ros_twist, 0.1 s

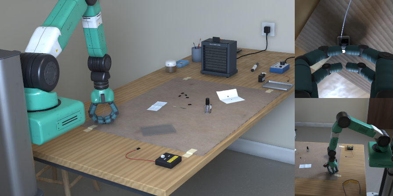R 483 107 11, 1 0 -100, 69 -72 0, 4, tips 18 -10 131, 18 10 131, -18 11 131, -18 -11 130. Camera -916 -1122 752, 77 55 -33, 57 -82 -4

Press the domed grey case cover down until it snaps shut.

twist: {linear: {x: 0.000, y: -0.001, z: 0.030}, angular: {x: 0.00, y: 0.00, z: 0.00}}
gripper: {position: 0.007}
thumb: {thumb_x: 0.000, thumb_y: 0.000, thumb_z: 0.000}
index: {index_x: 0.000, index_y: 0.000, index_z: 0.000}
middle: {middle_x: 0.000, middle_y: 0.000, middle_z: 0.000}
ring: {ring_x: 0.000, ring_y: 0.000, ring_z: 0.000}
